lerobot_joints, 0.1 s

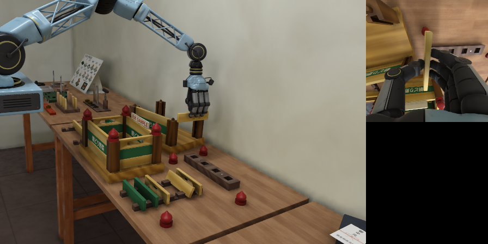R joints -22 61 -45 78 40 57 66, 856 -82 223, 0 -10 -100, -9 -99 10, 7, tips 0 -16 175, 30 14 178, 0 14 178, -30 14 178. Torso joints 666. Base. Camera -97 -1284 648, 57 77 -30, 82 -57 7
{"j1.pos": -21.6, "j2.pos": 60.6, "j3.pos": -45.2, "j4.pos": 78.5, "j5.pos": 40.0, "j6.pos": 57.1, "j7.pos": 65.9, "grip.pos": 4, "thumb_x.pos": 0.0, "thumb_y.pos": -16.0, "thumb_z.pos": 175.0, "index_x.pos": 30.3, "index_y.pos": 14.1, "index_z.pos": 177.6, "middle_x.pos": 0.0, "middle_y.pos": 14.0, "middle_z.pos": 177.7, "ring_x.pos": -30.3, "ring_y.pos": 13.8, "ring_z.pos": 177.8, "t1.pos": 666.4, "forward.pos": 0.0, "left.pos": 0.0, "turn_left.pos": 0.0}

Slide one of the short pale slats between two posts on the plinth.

{"j1.pos": -23.5, "j2.pos": 59.9, "j3.pos": -43.0, "j4.pos": 75.7, "j5.pos": 37.4, "j6.pos": 57.4, "j7.pos": 60.8, "grip.pos": 0, "thumb_x.pos": 0.0, "thumb_y.pos": 7.4, "thumb_z.pos": 163.4, "index_x.pos": 30.3, "index_y.pos": 2.5, "index_z.pos": 173.2, "middle_x.pos": 0.0, "middle_y.pos": 3.3, "middle_z.pos": 173.3, "ring_x.pos": -30.3, "ring_y.pos": 2.1, "ring_z.pos": 173.3, "t1.pos": 666.4, "forward.pos": 0.0, "left.pos": 0.0, "turn_left.pos": 0.0}
